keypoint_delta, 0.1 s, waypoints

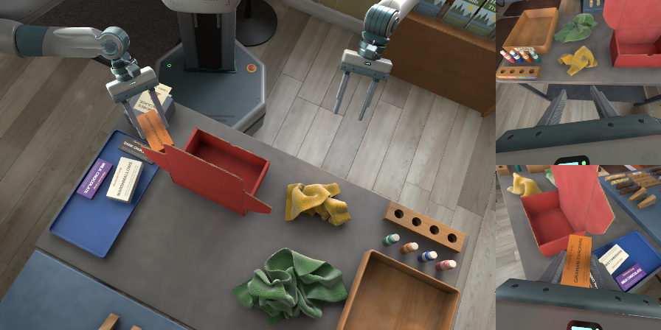R -223 1085 517, 32 76 -57, -87 -1 -50, 61. L 338 1039 560, -17 77 -62, -96 0 27, 60. Base. Camera 1224, 4 93 35, 100 -5 0

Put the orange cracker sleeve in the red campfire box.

R593487487464499463457500506 L501499500498501500498502501 B500500500
